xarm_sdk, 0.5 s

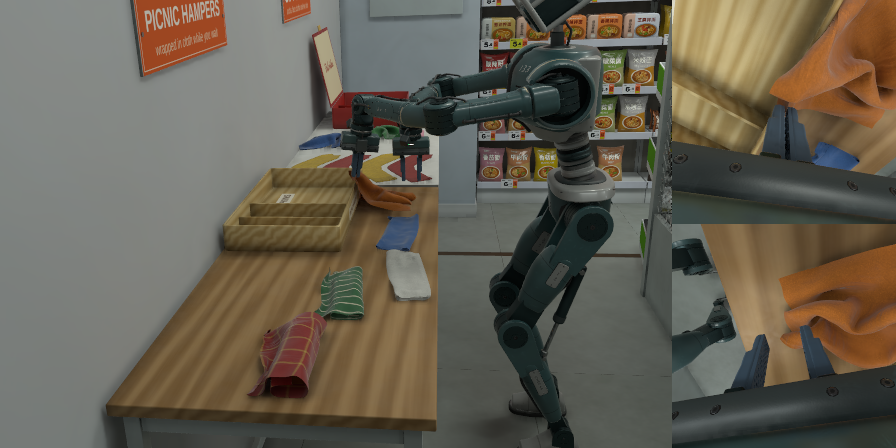R 443 7 94, -1 0 -100, 100 6 -1, 36. L 607 64 123, 15 1 -99, -96 -24 -15, 2. Base. Camera 362 2136 706, 14 -93 -34, -99 -13 -4
right.set_servo_cartesian([442.6, 7.1, 93.6, -179.5, -0.3, 93.5])
right.set_gripper_position(276)
left.set_servo_cartesian([607.4, 64.0, 122.9, -171.3, -1.8, -76.0])
left.set_gripper_position(14)
base.move(0.0, 0.0, 0.0)

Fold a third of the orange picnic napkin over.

right.set_servo_cartesian([460.6, 45.2, 54.5, -179.6, -0.4, 96.1])
left.set_servo_cartesian([606.9, 67.4, 113.7, -178.5, -0.1, -77.9])
left.set_gripper_position(1)
